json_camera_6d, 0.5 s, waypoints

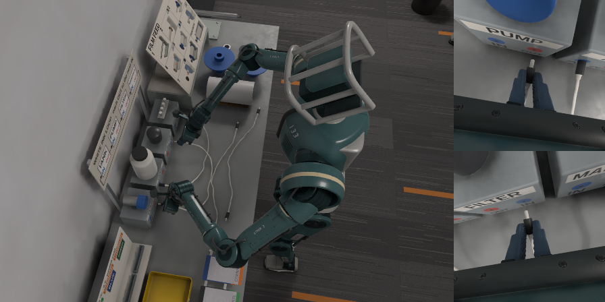R -196 -42 1710, -46 47 75, 15 -80 59, 12. L -242 210 1568, -42 35 83, 17 -88 45, 12. Base. Camera 1532, 0 -49 -87
{"right": {"position": [-0.196, -0.042, 1.710], "rotation": [-0.875, -0.385, -0.295, 0.152, -0.796, 0.586], "gripper": 0.012}, "left": {"position": [-0.242, 0.210, 1.568], "rotation": [-0.890, -0.331, -0.313, 0.166, -0.875, 0.454], "gripper": 0.012}, "base": [0.000, 0.000, 0.000]}

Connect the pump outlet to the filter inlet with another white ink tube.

{"right": {"position": [-0.210, -0.041, 1.715], "rotation": [-0.875, -0.385, -0.295, 0.153, -0.796, 0.586], "gripper": 0.000}, "left": {"position": [-0.256, 0.210, 1.574], "rotation": [-0.891, -0.324, -0.317, 0.157, -0.876, 0.455], "gripper": 0.000}, "base": [0.000, 0.000, 0.000]}
